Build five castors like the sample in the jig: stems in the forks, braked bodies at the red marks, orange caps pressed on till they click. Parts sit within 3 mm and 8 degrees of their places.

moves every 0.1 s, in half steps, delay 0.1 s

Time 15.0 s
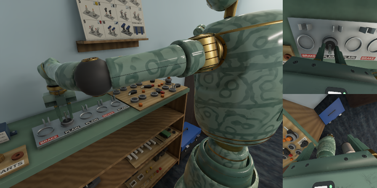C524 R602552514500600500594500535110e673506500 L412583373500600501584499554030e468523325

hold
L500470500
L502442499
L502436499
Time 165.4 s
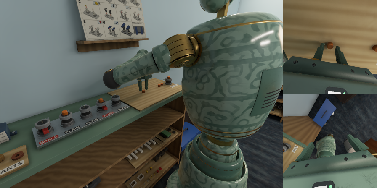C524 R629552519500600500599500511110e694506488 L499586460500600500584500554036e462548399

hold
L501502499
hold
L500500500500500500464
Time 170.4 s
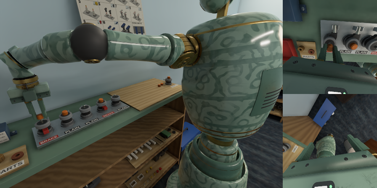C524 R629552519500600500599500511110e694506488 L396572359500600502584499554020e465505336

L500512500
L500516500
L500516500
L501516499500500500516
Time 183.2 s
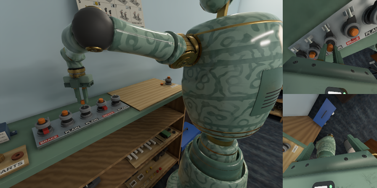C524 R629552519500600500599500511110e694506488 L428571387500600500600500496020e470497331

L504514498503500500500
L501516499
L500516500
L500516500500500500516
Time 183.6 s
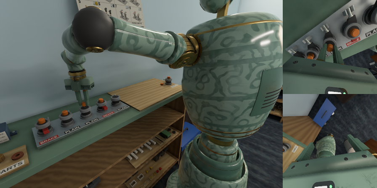C524 R629552519500600500599500511110e694506488 L428574387500600502600500496020e470498331

L501510499
hold
hold
hold
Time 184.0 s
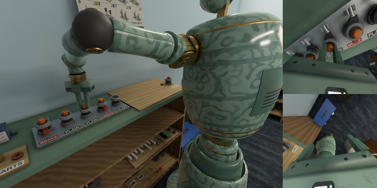C524 R629552519500600500599500511110e694506488 L428576387500600501600500496020e469498331

hold
hold
hold
L500496500
L500482500
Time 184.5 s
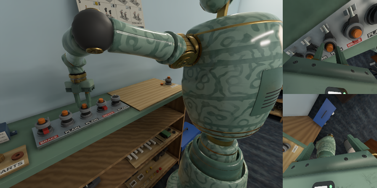C524 R629552519500600500599500511110e694506488 L428577387500600501600500496036e469498331

L500470500499500501500
L501476499497500500500
L500486497
hold
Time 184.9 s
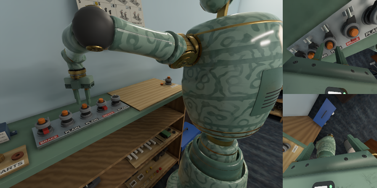C524 R629552519500600500599500511110e694506488 L428572387500600501600500495036e470497331

hold
L500500500500500500464
hold
hold
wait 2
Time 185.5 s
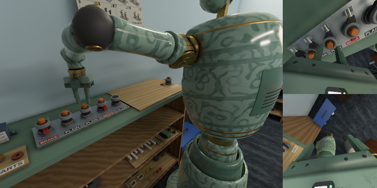C524 R629552519500600500599500511110e694506488 L428572387500600500600500496036e470497331

hold
hold
hold
hold
L500504500
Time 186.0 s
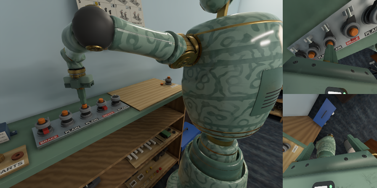C524 R629552519500600500599500511110e694506488 L428572387500600500600500496000e470497331

L500510500
L501514499
L501516499
L501520499
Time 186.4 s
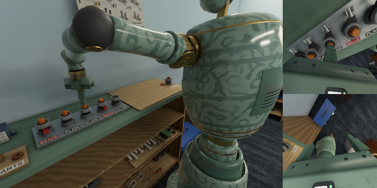C524 R629552519500600500599500511110e694506488 L428573387500600501600500496000e470497331

L501524499
hold
hold
L501502499
L506484503500502500536
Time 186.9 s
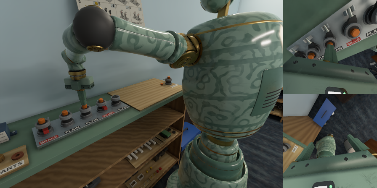C524 R629552519500600500599500511110e694506488 L428573387499600501600501496000e470497331

L520476520
L539476537501504501500e497504503
L559488558500508500500
L568496571500510500500
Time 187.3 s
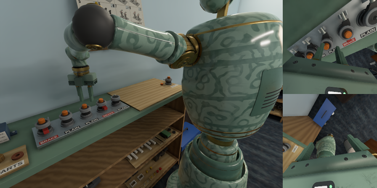C524 R629552519500600500599500511110e694506488 L433570392499600501600501494036e470497331

L574500577500510497500
L577500576500512497500
L577500576500512500500
L574500577500510500500
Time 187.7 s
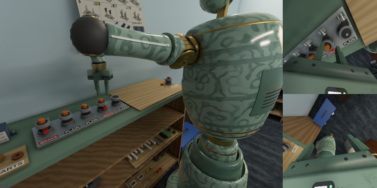C524 R629552519500600500599500511110e694506488 L449569408500600500599500486036e464502337

L574500577501510499500
L575500578501510499500e468604584
L577500576501510499500
L575498578500510500500
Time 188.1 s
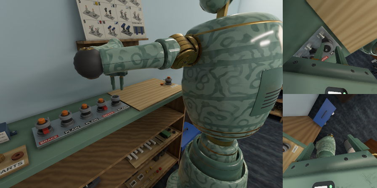C524 R629552519500600500599500511110e694506488 L465569424500600501598500478036e456522352

L577502576500510500500
L575506575500510500500
L575508575501510499500
L575510575501510499500
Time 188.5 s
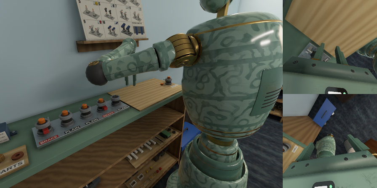C524 R629552519500600500599500511110e694506488 L482569441499600500595501470036e454534377

L575512575500510500500
L575514575500510500500e533526604
L575516575501510499500
L575518572501512499500
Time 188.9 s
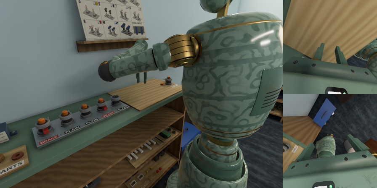C524 R629552519500600500599500511110e694506488 L498572458499600500593501462036e459539401

L574516574501512499500e546506587
L575516575501510499500e554506583
L575516575501510499500e564514579
L574516574501510499500e571520571
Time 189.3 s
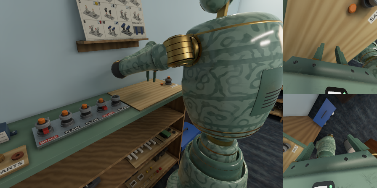C524 R629552519500600500599500511110e694506488 L515575474499600500589501455036e470541421

L574518574501510499500e577520566
L569520570501510499500e580520558
L551526551501508499500e564524536
L532530531e545528516
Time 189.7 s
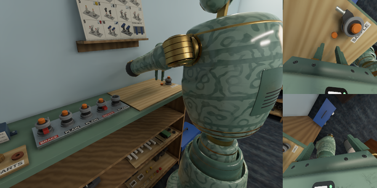C524 R629552519500600500599500511110e694506488 L531579491499600499585500448036e487544436

L512522513
L501510501501500499500
L499500499
hold
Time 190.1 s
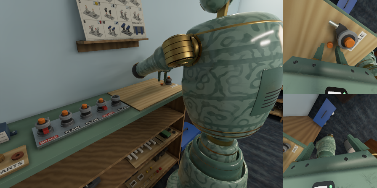C524 R629552519500600500599500511110e694506488 L535583495500600500584500446036e493548439

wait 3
L499500499
hold
hold
L501516499
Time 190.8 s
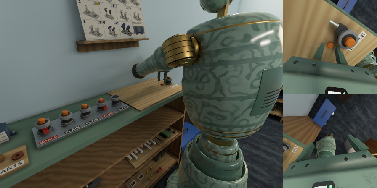C524 R629552519500600500599500511110e694506488 L535583495500600500584500446036e493548438

L503530497
L503528497
L501518499
L500510500
